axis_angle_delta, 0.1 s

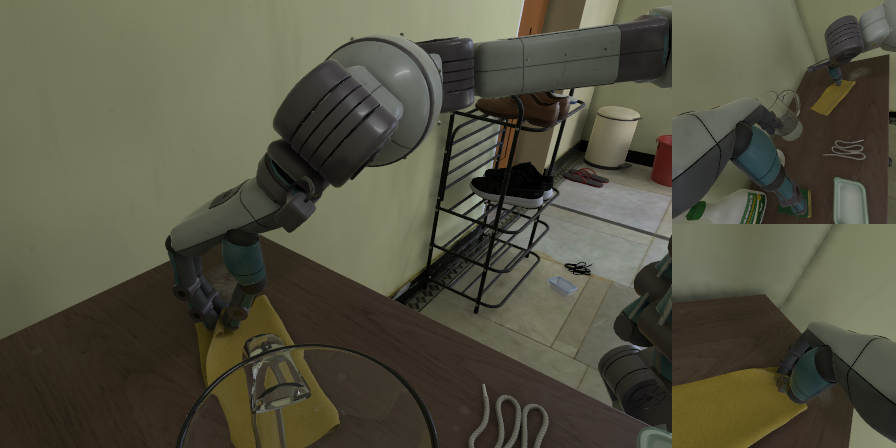R 894 89 828, 1 0 -100, 93 -37 1, 0, tips 22 50 151, 29 69 153, 6 70 153. L 588 367 1037, 0 0 -100, -100 0 0, 119, tips 21 13 152, 30 -130 154, 6 -130 154. Camera 816 510 1169, -9 -87 -48, -100 9 2

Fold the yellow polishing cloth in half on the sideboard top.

right position: 0.0 0.0 0.2; rotation: -0.76 -0.04 0.64 0.1; thumb: 0.0 0.0 0.1; index: 0.0 0.0 0.1; middle: 0.0 0.2 0.0
left position: 0.0 0.0 0.0
